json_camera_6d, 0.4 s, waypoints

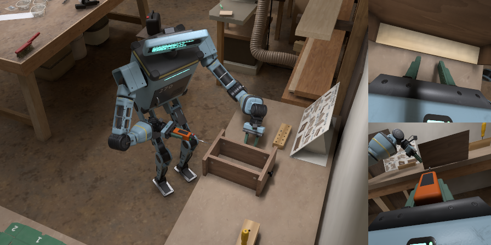R -8 71 2163, 87 28 -40, -48 62 -62, 42. L 368 129 2034, -19 94 27, -88 -28 38, 44. Base. Camera 2312, -5 -73 -68
{"right": {"position": [-0.008, 0.071, 2.163], "rotation": [-0.074, -0.734, -0.676, -0.485, 0.618, -0.619], "gripper": 0.042}, "left": {"position": [0.368, 0.129, 2.034], "rotation": [-0.439, 0.166, -0.883, -0.879, -0.285, 0.383], "gripper": 0.044}, "base": [0.000, 0.000, 0.000]}

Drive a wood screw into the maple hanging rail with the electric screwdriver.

{"right": {"position": [-0.008, 0.071, 2.163], "rotation": [-0.076, -0.735, -0.674, -0.485, 0.618, -0.619], "gripper": 0.032}, "left": {"position": [0.362, 0.152, 2.039], "rotation": [-0.439, 0.165, -0.883, -0.879, -0.283, 0.384], "gripper": 0.044}, "base": [0.000, 0.000, 0.000]}
